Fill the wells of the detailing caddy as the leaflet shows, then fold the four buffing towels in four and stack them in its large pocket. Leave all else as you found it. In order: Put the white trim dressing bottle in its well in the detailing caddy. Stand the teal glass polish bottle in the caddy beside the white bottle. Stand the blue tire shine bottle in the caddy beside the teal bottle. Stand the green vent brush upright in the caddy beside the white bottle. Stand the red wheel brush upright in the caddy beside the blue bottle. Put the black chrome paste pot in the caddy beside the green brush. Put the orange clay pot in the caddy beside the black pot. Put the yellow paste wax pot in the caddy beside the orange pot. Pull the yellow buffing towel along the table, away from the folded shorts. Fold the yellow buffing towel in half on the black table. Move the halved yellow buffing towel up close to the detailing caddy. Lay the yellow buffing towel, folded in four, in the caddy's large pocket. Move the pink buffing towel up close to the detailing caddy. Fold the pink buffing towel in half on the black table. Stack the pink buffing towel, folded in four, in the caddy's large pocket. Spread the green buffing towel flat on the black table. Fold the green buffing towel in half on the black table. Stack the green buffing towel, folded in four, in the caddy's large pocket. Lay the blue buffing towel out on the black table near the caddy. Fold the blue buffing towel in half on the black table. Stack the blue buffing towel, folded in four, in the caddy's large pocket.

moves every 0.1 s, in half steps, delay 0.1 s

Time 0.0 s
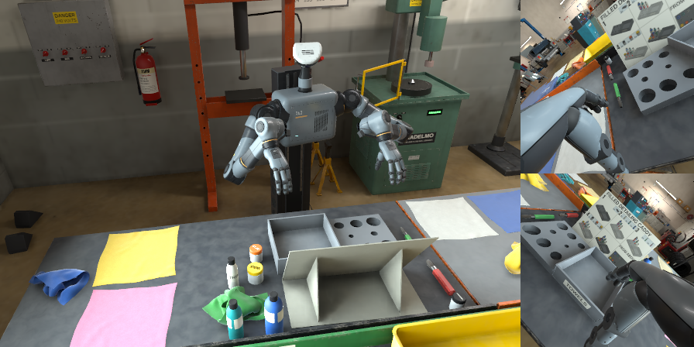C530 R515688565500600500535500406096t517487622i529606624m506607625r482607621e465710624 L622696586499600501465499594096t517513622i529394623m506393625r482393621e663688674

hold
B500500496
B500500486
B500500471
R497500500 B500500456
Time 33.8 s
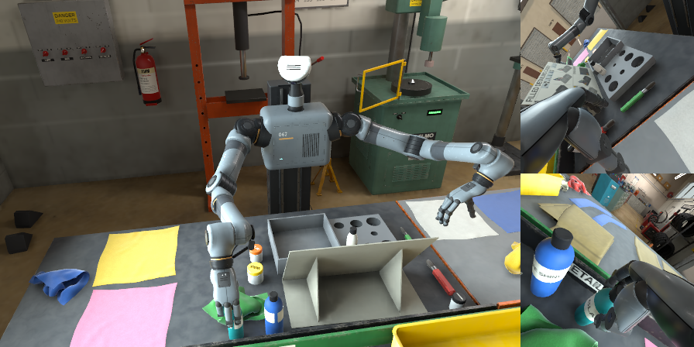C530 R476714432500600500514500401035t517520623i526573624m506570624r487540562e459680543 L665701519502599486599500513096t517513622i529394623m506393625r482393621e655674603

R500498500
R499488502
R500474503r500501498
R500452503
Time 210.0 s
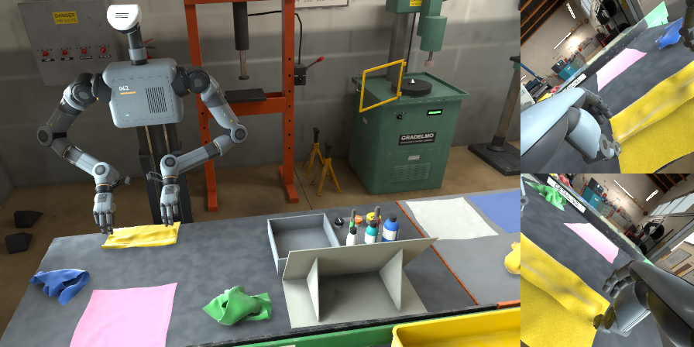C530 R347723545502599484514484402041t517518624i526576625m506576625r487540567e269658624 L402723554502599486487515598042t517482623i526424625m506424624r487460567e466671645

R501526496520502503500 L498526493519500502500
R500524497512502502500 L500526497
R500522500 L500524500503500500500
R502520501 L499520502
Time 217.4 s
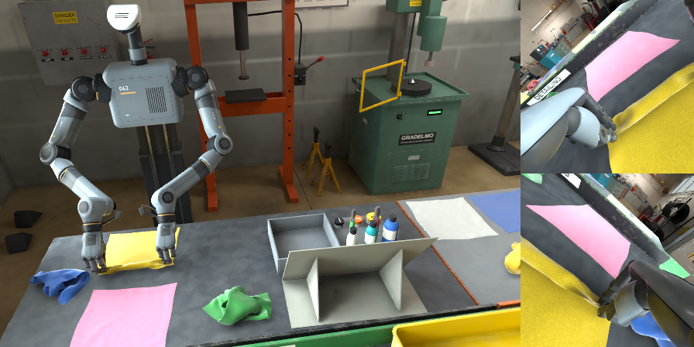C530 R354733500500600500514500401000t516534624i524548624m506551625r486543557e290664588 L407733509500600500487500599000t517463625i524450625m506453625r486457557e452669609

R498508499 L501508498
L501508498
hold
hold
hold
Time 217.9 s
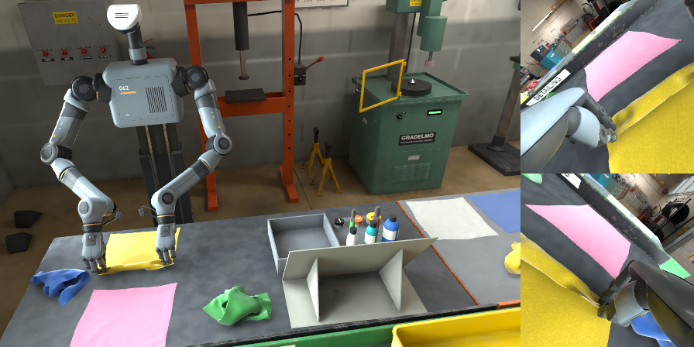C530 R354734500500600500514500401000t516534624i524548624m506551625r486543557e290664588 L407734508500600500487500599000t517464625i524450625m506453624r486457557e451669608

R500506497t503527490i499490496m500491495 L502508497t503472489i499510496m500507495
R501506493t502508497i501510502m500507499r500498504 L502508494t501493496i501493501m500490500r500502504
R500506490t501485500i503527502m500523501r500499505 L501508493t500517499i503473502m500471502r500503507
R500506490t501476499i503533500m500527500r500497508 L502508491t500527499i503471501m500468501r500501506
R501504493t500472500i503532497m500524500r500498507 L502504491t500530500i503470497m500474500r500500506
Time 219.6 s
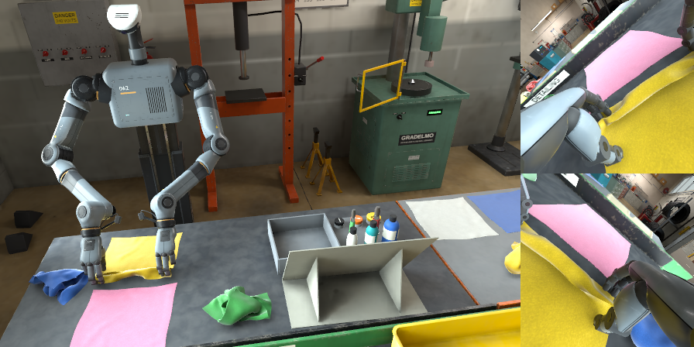C530 R354734495500600500514500401041t517521623i526579625m506578624r487540564e293663584 L408735503500600500487500599056t517489623i527418625m506417624r487460566e449667604

R501502493t499500500i500497500m500497500 L502502494i500499500
R501500493t499499500r500500497 L502502494m500500501
R501500493i500498500m500499500r500501499 L501502493
Rr500501500
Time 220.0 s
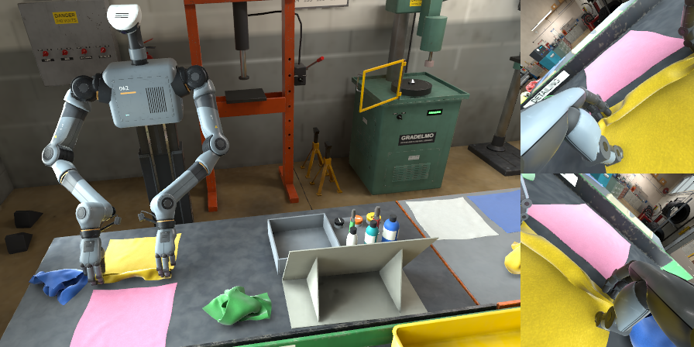C530 R354734493500600500513500401034t517523623i526575625m506574624r487540561e294663584 L408735502500600500487500599056t517489623i527417625m506417624r487460566e449667603

Rr500500502 L501502498
R501500498r500500503
Rt500499500
Rr500500502
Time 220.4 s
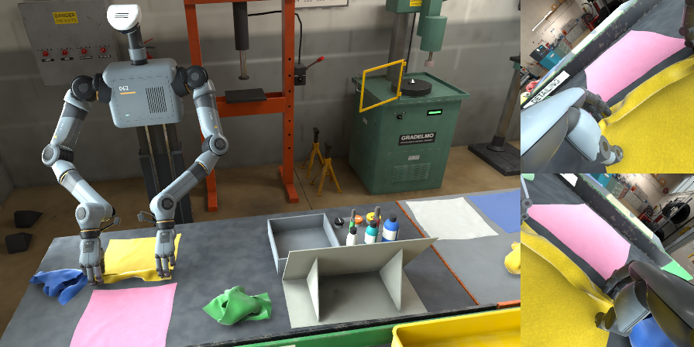C530 R354734493500600500513500401034t517522623i526573625m506573624r487541562e294663583 L408734501500600500487500599056t517489623i527417625m506417625r487460566e448667603

hold
R500498500t500499501i500501500r500500501 L501498498t500498501m500501500
R500492500t500496501i500503500m500503501r500500502 L501494498t500491500i500504500m500504499r500500499
R500482500t500493500i501506500m500506500r500500503 L500482500t500498500i500502500m500503500r500500501
R500470500t500493500m500506500 L500470500t500494500i500503500m500503500r500501500e515494497
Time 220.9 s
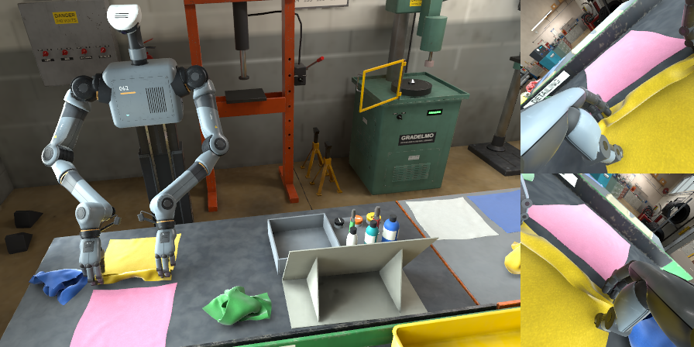C530 R355734493500600500514500401037t517520623i526574625m506574624r487541564e294663583 L409734501500600500487500599053t517487624i527417625m506418625r487460566e448666603

R499462504i500504500 L500462503t500503500m500499500r500500501
R498460512 L501460508m500499500
R494466521e471488508 L501466521m500499500
R488476534 L503474535
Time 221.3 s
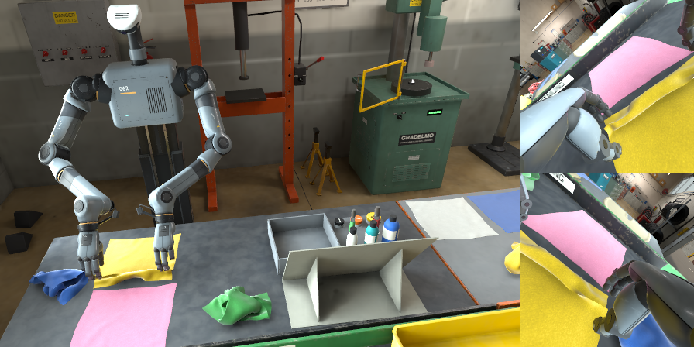C530 R354726494500600500514500401049t517514623i527580625m506579624r487541567e291662584 L409727502500600500487500599049t517485624i527420625m506420625r487460567e452666603

R485484544 L503480544
R484486546 L504484547
R486490537 L503488538
R493496525 L503494525
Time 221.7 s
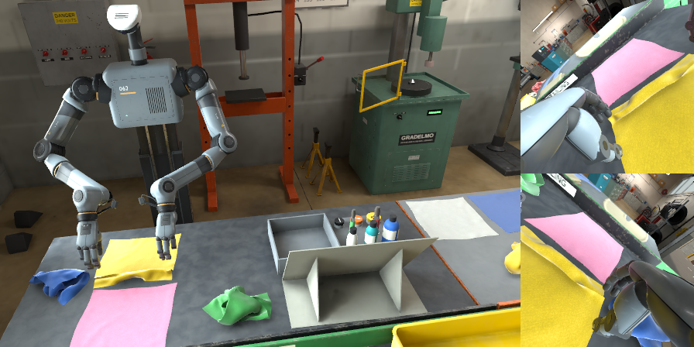C530 R351722502500600500513500401049t517514623i527580625m506580624r487541567e284660589 L409722510500600500487500599050t517487624i527420625m506420625r487460567e457668610

R497498513 L502498514
hold
L500500500
hold
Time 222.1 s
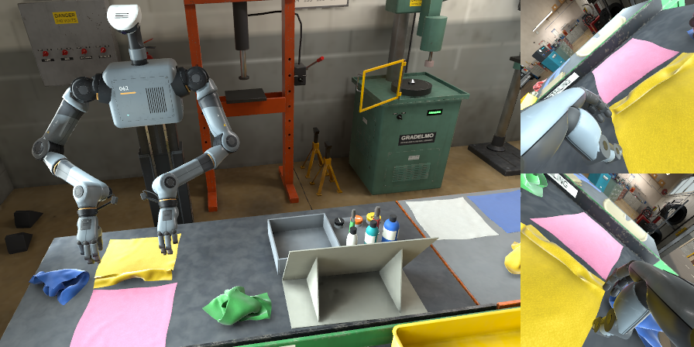C530 R350721506500600500513500401049t517514623i527580625m506580624r487541567e281660591 L410721514500600500487500599050t517487624i527420625m506420625r487460567e459668613

hold
R500506503t500503500i500499500m500499500 L499506502t500497500i500501500m500501500
R501514506500502500500t501508500i500497500m500497500r500500499 L499514502t500491499i500504499m500504499r500500498
R501524508t500503500i500499500m500499500r500499500 L496526505500502500500t500497500i500501500m500502500r500500499
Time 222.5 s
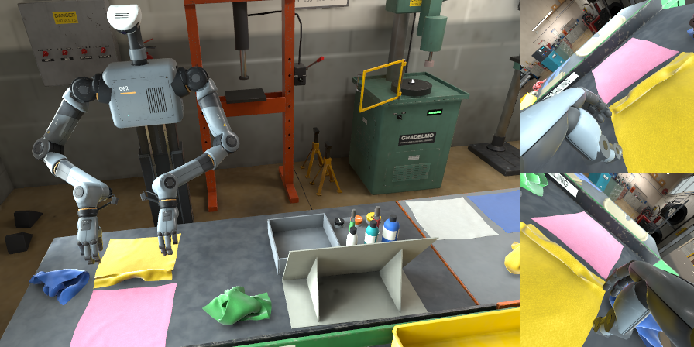C530 R350722506500600500513500401048t517515623i527580625m506579624r487541567e281660592 L410722514500600500487500599049t517486624i527421625m506420625r487460567e459668613

R501532511500502500500t500499500i500499500 L495534506500504500500t500491499i500505499m500505499r500500498
R503536512500504500500 L495538506500504500500t500503500i500499500m500500501r500500501
R503536510500504500500t500498500 L496536505500504500500m500499500e499500502
R502530507 L498530503
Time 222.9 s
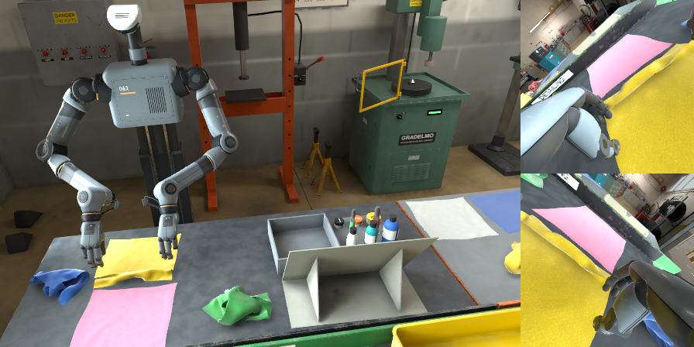C530 R351729508500600500511500401046t517516623i526578625m506578624r487540567e283663594 L409729515500600500489500599040t517480623i526424624m506423624r487460566e457669614

R500524503 L502524501
R499518502 L500518500
R500514500 L500514500
R502510501 L500510500
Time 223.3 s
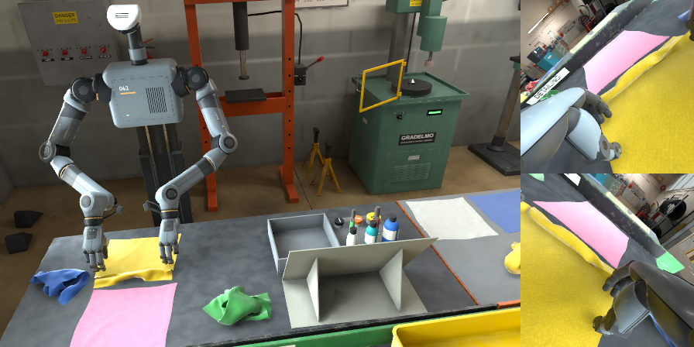C530 R351734509500600500510500401046t517516623i526578625m506578624r487540567e285664595 L409734516500600500490500599046t517484623i526422624m506422624r487460567e456670614

R500506500 L500506500
hold
L500504500t500501501
hold
Lm500500501
Rt500503500i500497500m500498500 Lt500498500i500502500m500502500
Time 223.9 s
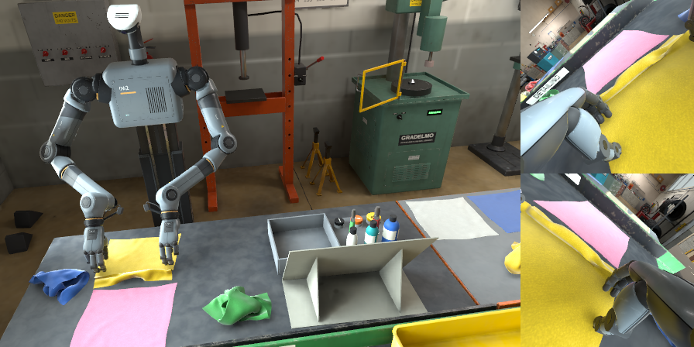C530 R351734509500600500511500401046t517516623i526578625m506578624r487540567e286665595 L409735515500600500490500599046t517484624i526422624m506422624r487460567e456670614

Rt500505500i500495500m500496500 Lt500495500i500504500m500505500
hold
Rt500505500i500495500m500496500 Lt500495500i500504500m500505500
Ri500495500m500496500 Lt500496500i500504500m500505500
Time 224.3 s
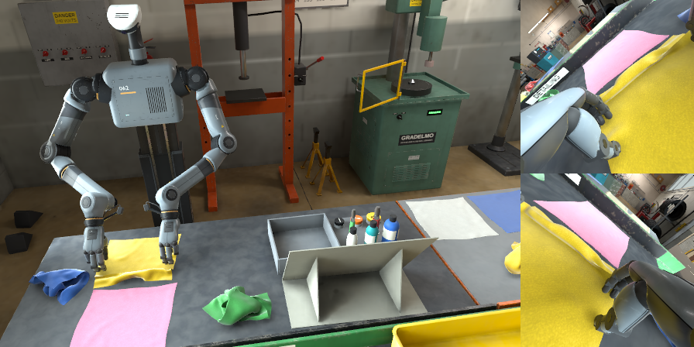C530 R351734509500600500511500401039t516519623i526574625m506575624r487540567e286665595 L408735516500600500490500599039t516481624i526425624m506426624r487460567e456670614

Rt500504500i500495500m500496500 Lt500495500i500504500
Rt501504500i500495500m500496500 Li500504500m500505500
Rt501504500i500495500m500496500 Lt501495499i500504500m500504500
Rt501504500i500495500m500496500 Lt501495499i500504500m500504500
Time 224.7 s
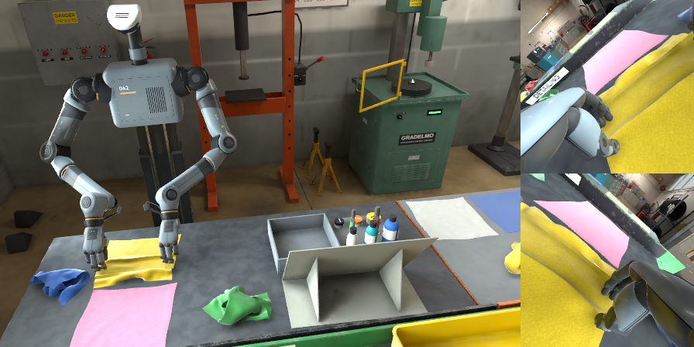C530 R351734509500600500511500401031t516521624i525568625m506570624r487540567e286665595 L408735516500600500490500599031t516478624i526430624m506431624r487460567e456670614

Rt500504500i500495500m500496500 Lt501495500i500503500m500505500
Rt500504500i500495500m500496500 Li500504500
Rt500505500i500495500m500496500 Lt500497500m500504500
Rt500505500i500495500m500496500 Lt500496500i500504500m500504500
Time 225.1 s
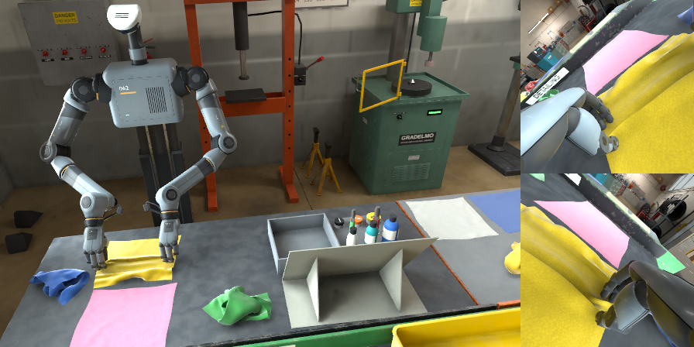C530 R351734509500600500511500401022t516525624i525562625m506565624r487540567e286665595 L408735516500600500490500599021t517473624i525434624m506437624r487460567e456670614

Rt500505500i499495500m500496500 Lt500495500i500504500m500505500
Rt500505500i499495500m500496500
Rt500505500i499494500m500496501 Lt500495500i500504500m500505500
Rt501505500i499494500m500496501 Lt500495500i500504500m500505500
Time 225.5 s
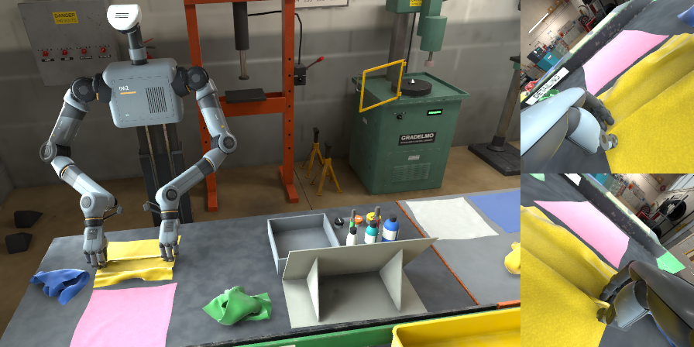C530 R351734509500600500511500401012t516530624i524557625m506560624r487540567e286665595 L408735516500600500490500599013t517470624i525439624m506442624r487460567e456670614

Rt501505500i499494500m500495500 Lt500495500i500504500m500505500
Rt500505500i499493499m500494500 Lt500494500i500504500m500505500
Rt500506500m500494500 Lt500494500i500504500m500505500
Rt500507500m500494500 Lt501493499i500504500m500505500
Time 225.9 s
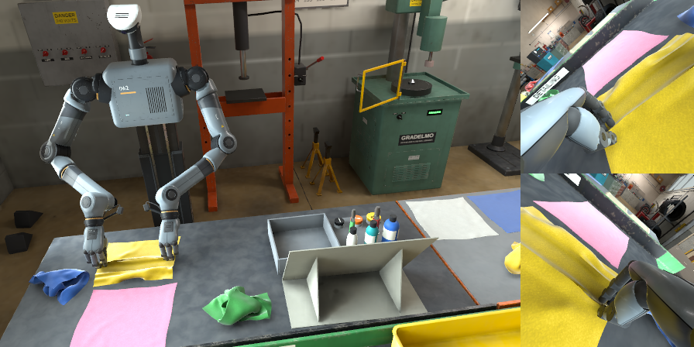C530 R351734509500600500511500401003t516533624i524552625m506555625r487540567e286665595 L408734516500600500490500599004t516466624i524443624m506447625r487460567e456670614

Rt501503499i500498499m500493499 Lt501492499i500504500m500506499
Rt502510497i500495498m500496498 Lt501497499i500505500m500505499
R497508500500502500500t503520493i499490496m500492495r500501498 L500506500i499505500m500501499
Rt505530489i499487494m500489493r500500497 Li499506499m500501499
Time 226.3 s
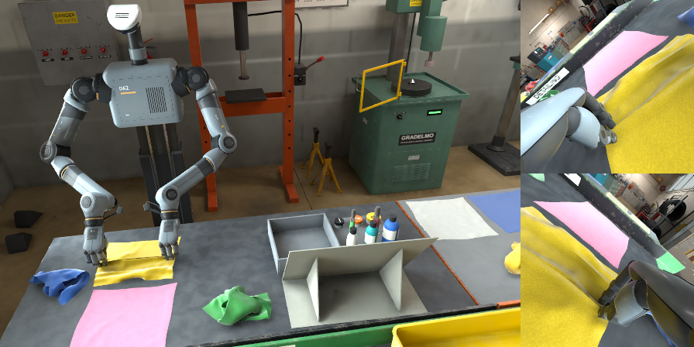C530 R351734509500600500510500401000t515533624i524548624m506551625r487540567e286665595 L408734515500600500490500599001t516466625i524447625m506450625r487460567e456670614

Rt505532488i499486494m500488493 Lt501489497i500503498m500504498
Rr500500497 Lt502479494i499507497m500509496r500500498
Rt505531487r500500497 Lt503470489i499511495m500513493r500500497
Rr500500497 Lt503469487i499514494m500514492
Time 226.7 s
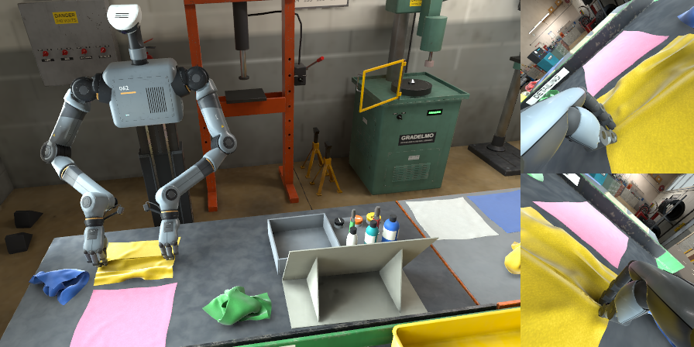C530 R351734509500600500510500400000t515535624i524548624m506550624r487540563e286665595 L408734515500600500490500599000t517465625i524447625m506450625r487460566e456670614

Rr500500497 Lr500500497
Rr500500497 Lr500500497
hold
Rr500501498 Lr500500497
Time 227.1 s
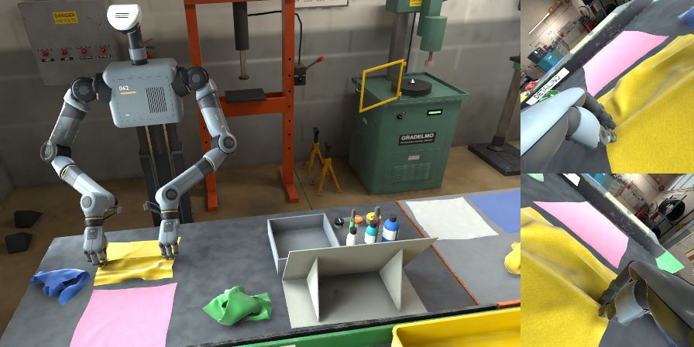C530 R351734509500600500510499400000t515535624i524548624m506550624r487540559e286665595 L408734515500600500490500599000t517464624i524448625m506450625r487460562e456670614

hold
Lr500500497
Rr500501499 L502506501r500499497
R497504500 L502502501
R497498500r500501499 L502498501t504470487
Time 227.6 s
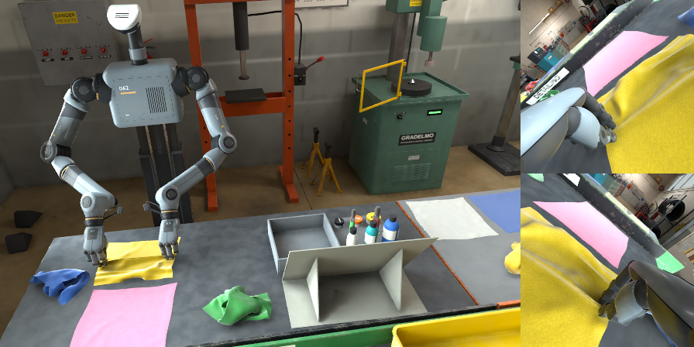C530 R351734509500600500510500400000t515535624i524548624m506550624r487542557e286665595 L408734516500600500490500599000t516464624i524448625m506450625r487459558e456670614

R498488499r500501499 L503488500r500499499
R498476499e488488493 L503476500
R498468499 L502470501r500499499
R497468500 L502468501
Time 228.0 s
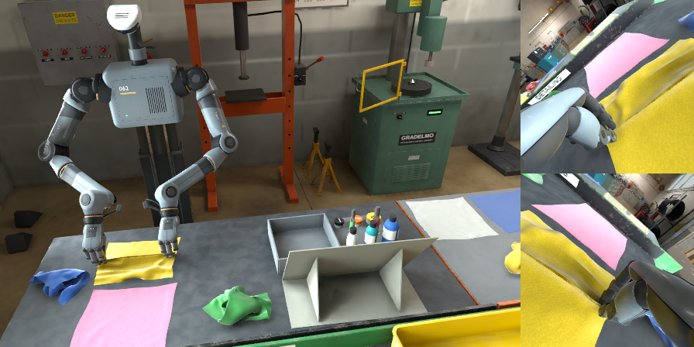C530 R351730509500600500510500400000t515535624i524549624m506550624r486543556e284664595 L409731516500600500490500599000t517464624i524448625m506450625r487458557e457670614

R499468502 L502466501
R498464499 L503464500500500500500
R498456499500498500500 L503456500
R498448499 L502448501500498500500e513490493
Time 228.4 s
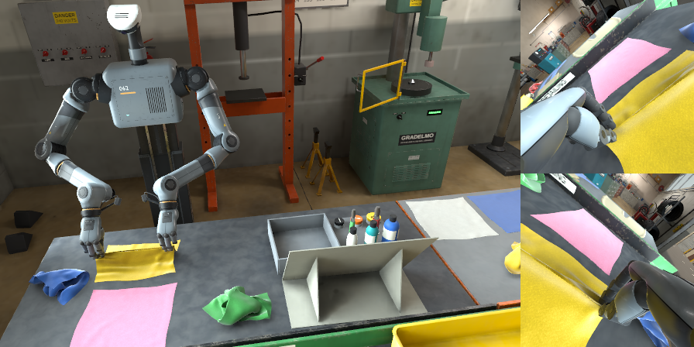C530 R351723509500600500510500400000t515535624i524549624m506550624r486543556e282662594 L409723516500600500490500599000t517464624i524448625m506450625r486457556e459669614

R498440499500498500500 L502442501
R498436496502496501500 L502436501500498500500
R500436497 L502434501500496500500
R498434496500498500500e484476482 L502434501
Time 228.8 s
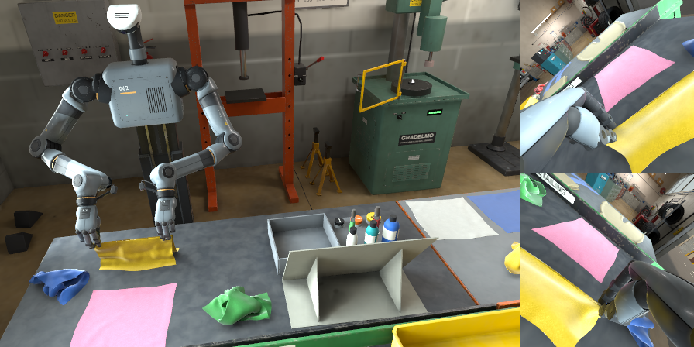C530 R351710508500600500512500401000t515535624i524549624m506550624r486543556e279658592 L409710516500600500488500599000t517464624i524447625m506450625r486457556e461667613

R498434496500496500500 L502436501501498498500
R498432496 L503434502501496498500
R498432496500498500500 L503432502
R500434497502496501500 L502434501500498500500e505486481
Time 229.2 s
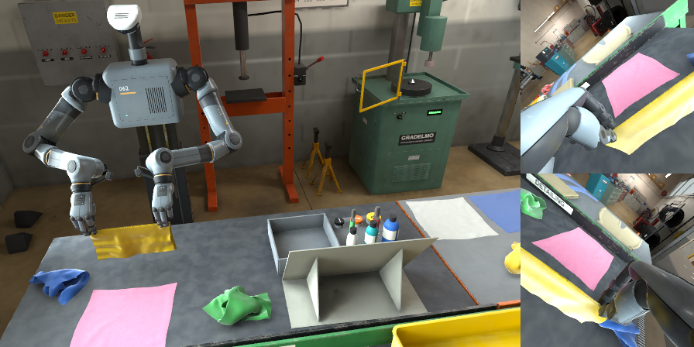C530 R351695508500600500514500401000t515535624i524549624m506550624r486543556e276654589 L409695516500600500485500599000t517464624i524447625m506450625r486457556e462665610

R500436497 L502438501500496500500e505484478
R498440496500498500500 L504442501
R498456496500498500500 L502456501501498498500
R497470498 L502472501
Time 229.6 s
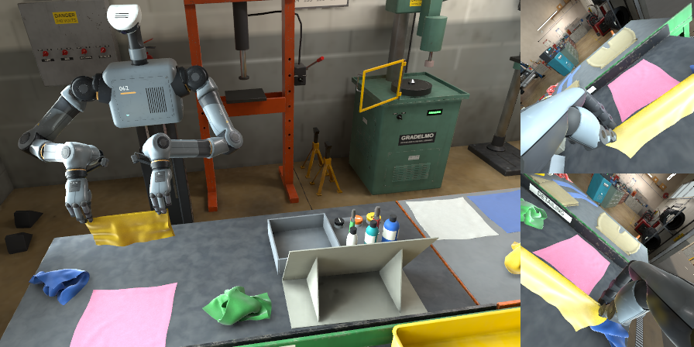C530 R351682507501600500516500401000t515535624i524549624m506550624r486543556e275650585 L409682516500600499484501599000t517464624i524447625m506450625r486457556e463663606

R497486500 L503486500
hold
hold
R497500498
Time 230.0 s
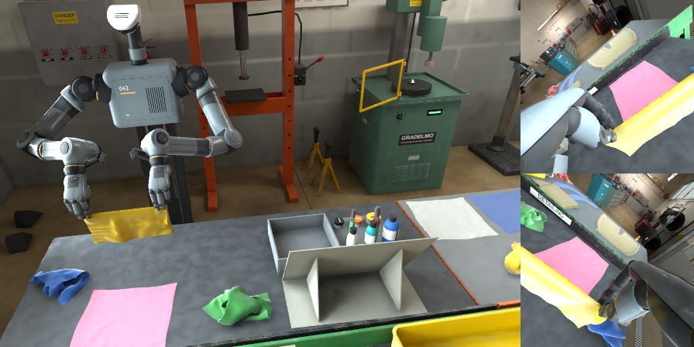C530 R351679507500600500517500401000t515535624i524549624m506550624r486543556e274648584 L409679516500600500483500599000t517464624i524447625m506450625r486457556e462662605

hold
hold
hold
hold
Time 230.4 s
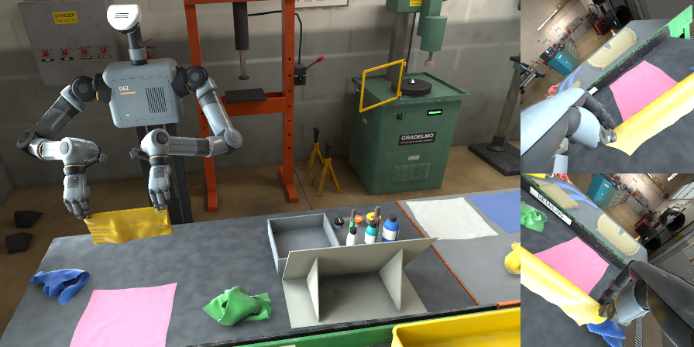C530 R351679507500600500517500401000t515535624i524549624m506550624r486543556e274648584 L409679516500600500483500599000t517464624i524447625m506450625r486457556e462662605

hold
hold
L500500500
B500500503
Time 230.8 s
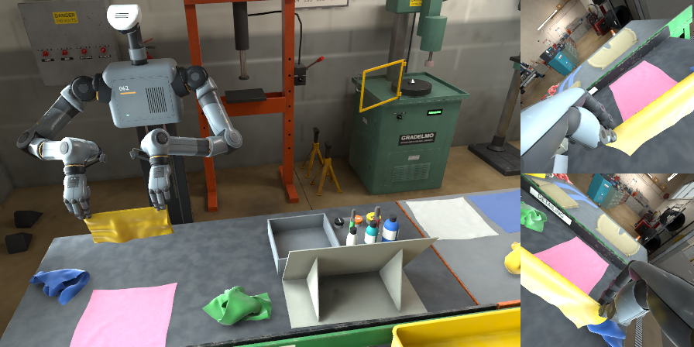C530 R351679507500600500517500401000t515535624i524549624m506550624r486543556e274648584 L409679516500600500483500599000t517464624i524447625m506450625r486457556e462662605

B501500509
L503502500 B501500518
B501500527
L507502501 B502500534
